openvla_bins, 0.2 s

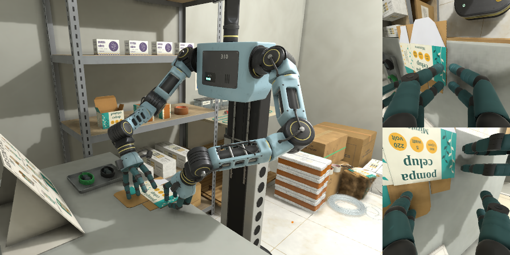R -173 216 875, 36 91 -18, 56 -37 -74, 112, tips 18 -66 131, 19 66 131, -19 66 131, -19 -66 131. L -61 246 875, -39 67 64, 54 72 -43, 8, tips 19 12 131, 19 -12 131, -19 -12 131, -19 11 131. Base. Camera 509, 1 -96 -28

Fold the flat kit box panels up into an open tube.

128 131 129 128 128 128 255 128 128 128 128 128 128 128 128 128 128 128 128 127 130 131 128 128 128 18 128 128 128 128 128 128 128 128 128 128 128 128 128 128 128
